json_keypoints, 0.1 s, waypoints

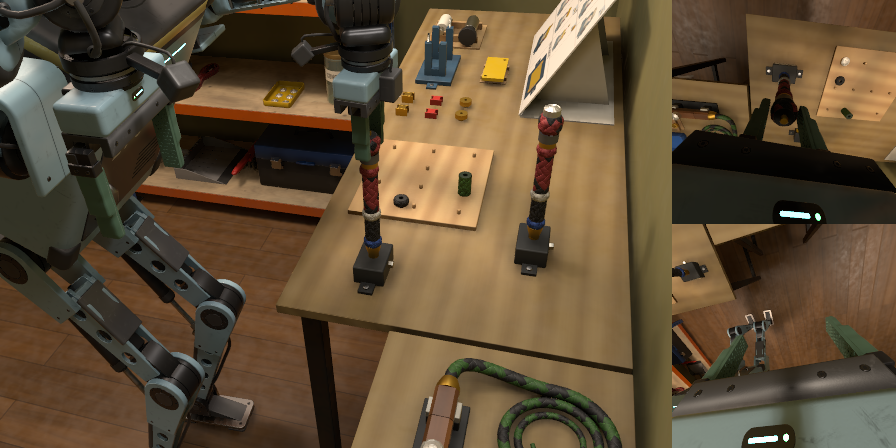R 382 -387 368, 0 0 -100, 0 -100 0, 110. L 524 -68 242, 0 0 -100, 14 99 0, 38. Base. Camera 750 -844 741, -27 74 -62, 95 29 -7
{"right": {"points": [381.8, -387.3, 488.0, 381.9, -322.3, 368.0, 382.0, -452.3, 368.0]}, "left": {"points": [524.4, -67.4, 362.3, 528.4, -39.0, 242.2, 520.5, -96.7, 242.4]}, "base": [0.0, 0.0, 0.000]}

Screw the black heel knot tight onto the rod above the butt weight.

{"right": {"points": [381.7, -386.9, 488.2, 381.9, -321.8, 368.2, 381.9, -451.8, 368.1]}, "left": {"points": [523.7, -66.7, 362.3, 528.4, -35.5, 242.2, 518.8, -98.7, 242.4]}, "base": [-0.1, -0.6, -0.001]}
